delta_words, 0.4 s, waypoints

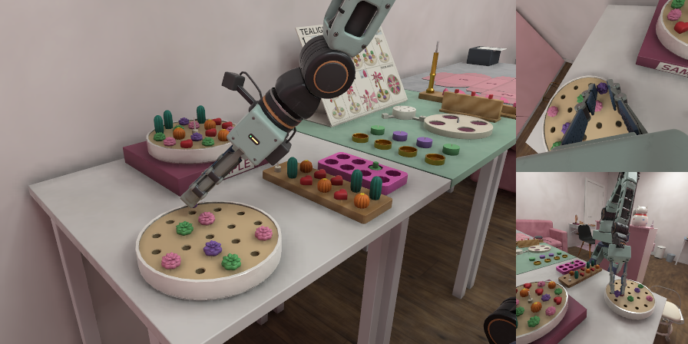R -102 301 596, -68 72 14, 21 1 98, 25. Camera 377, -1 41 91, 100 2 0

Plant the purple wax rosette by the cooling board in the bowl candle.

R left 2 down 3 near 1 tipaway 0 close 6
